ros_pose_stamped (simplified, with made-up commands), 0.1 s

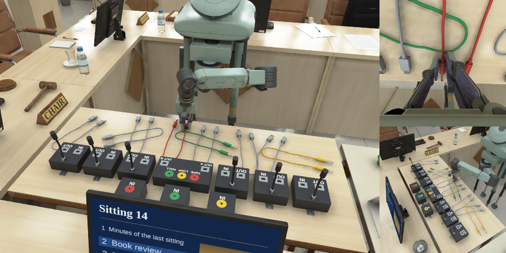R 577 -45 24, -14 -2 -99, 6 -100 1, 14. Base. Camera 1645 163 827, -79 -14 -60, -19 98 1
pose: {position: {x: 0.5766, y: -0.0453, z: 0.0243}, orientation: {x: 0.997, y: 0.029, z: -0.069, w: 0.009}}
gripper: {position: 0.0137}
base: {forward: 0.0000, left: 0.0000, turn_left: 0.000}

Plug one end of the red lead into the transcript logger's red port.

pose: {position: {x: 0.5774, y: -0.0428, z: 0.0441}, orientation: {x: 0.999, y: 0.022, z: -0.031, w: 0.001}}
gripper: {position: 0.0000}
base: {forward: 0.0000, left: 0.0002, turn_left: 0.000}
